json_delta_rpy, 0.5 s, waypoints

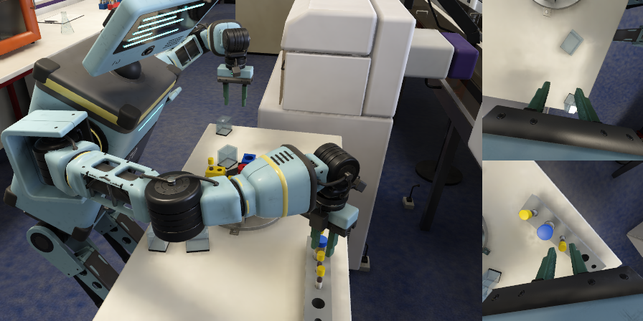R 638 -238 116, 1 0 -100, 85 -53 1, 26. L 330 327 196, 0 -1 -100, -100 0 0, 48. Base. Camera 575 -911 727, -15 84 -52, 98 18 1

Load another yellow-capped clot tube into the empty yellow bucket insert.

{"right": {"position": {"x": -1.0, "y": 0.4, "z": -30.2}, "rotation": {"roll": 0.1, "pitch": 0.0, "yaw": 0.0}}, "left": {"position": {"x": 0.1, "y": -0.1, "z": 0.0}}, "base": {"forward": 0.1, "left": 0.0, "turn_left": 0.0}}
